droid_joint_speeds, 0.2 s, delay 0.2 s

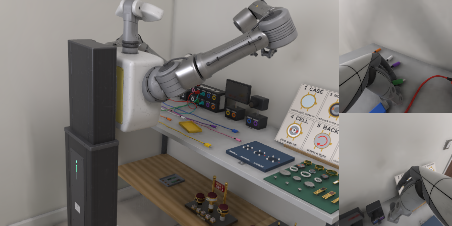R joints 120 73 -90 106 -102 72 -62, 645 -177 396, 41 41 -81, 71 -70 0, 22, tips 15 24 122, 17 77 124, 7 47 80, -11 44 71. L joints 83 65 -115 71 -108 84 1, 611 602 4, 36 45 -82, 78 -63 0, 10, tips 17 -32 122, 18 -70 123, 7 -47 80, -11 -43 71. Torso joints 636. Base. Camera -720 -1198 655, 60 73 -32, 78 -62 6

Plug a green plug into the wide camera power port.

[0.00, 0.00, 0.00, 0.00, 0.00, 0.00, 0.00, 0.79, 0.000, 0.000, 0.000, 0.000, 0.000, 0.000, 0.000, 0.000, 0.000, 0.000, 0.000, 0.000, 0.00, 0.00, 0.00, 0.01, 0.00, 0.01, 0.01, 1.00, 0.006, -0.051, -0.017, 0.010, 0.048, -0.021, 0.001, 0.001, -0.023, 0.000, -0.004, -0.014, 0.000, 0.000, 0.000, 0.00]
